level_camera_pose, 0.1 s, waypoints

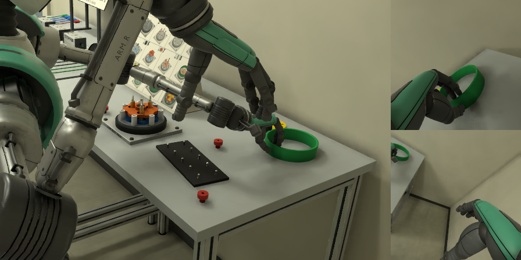R 51 256 636, 0 100 0, 95 0 32, 96, tips 15 -12 123, 21 106 124, 4 106 125, -13 107 122, -28 104 102. L 253 586 1222, 38 89 26, -73 46 -51, 17, tips 15 -31 124, 23 -63 125, 6 -63 125, -10 -40 66, -21 -39 60. Base. Camera 1469, 3 41 91, 100 -7 0
R513564409500600500595500532096t500500500i500500500m500500500r500500500l500500500 L563647556538589526427546449017t500500500i500500500m500500500r500500500l500500500 B500500500

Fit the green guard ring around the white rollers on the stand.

L563647556537589526427546448009t500495500i500503500m500505500l500500501
